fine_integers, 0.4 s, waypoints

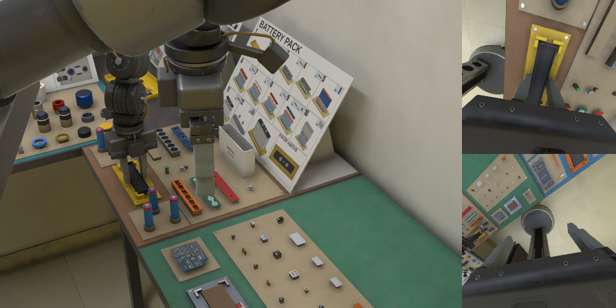R 372 -107 458, 0 0 -100, 0 -100 0, 110. L 232 484 23, 0 0 -100, 93 36 0, 31. Base. Camera 350 -723 868, 8 83 -55, 99 -10 -1
37158,-10673,45780,31416,3,-8,11000,23173,48439,2275,17810,25872,-27,3094,0,0,0

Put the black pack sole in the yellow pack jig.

37144,-10728,45733,31412,3,-13,11000,23207,48493,1876,17753,25893,-18,4094,30,1,1
